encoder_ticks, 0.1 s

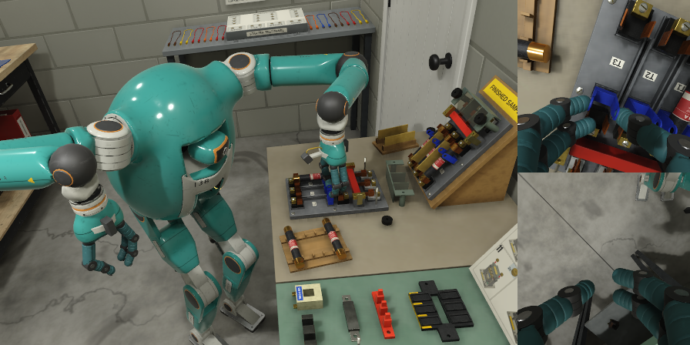R joints 105 121 -66 126 115 -95 -60, 330 -405 173, 0 0 -100, -5 100 0, 17, tips 0 -17 145, 12 16 146, -12 16 147. L joints 99 60 -62 110 93 -95 44, 467 136 66, 0 -2 -100, -88 48 -1, 20, tips 0 19 145, 12 -20 147, -12 -15 146. Torso joints 410. Base. Camera 964 -596 772, -59 56 -59, 74 66 -11
3242,3423,1301,3477,3361,970,1360,17,0,-17,145,12,16,146,-12,16,147,3174,2733,1347,3305,3101,963,2544,20,0,19,145,12,-20,147,-12,-15,146,410,0,0,2048

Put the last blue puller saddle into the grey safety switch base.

3242,3423,1301,3477,3361,969,1360,16,0,-17,145,12,16,146,-12,16,147,3174,2731,1346,3301,3099,964,2543,17,0,18,145,12,-20,148,-12,-15,145,410,0,0,2048
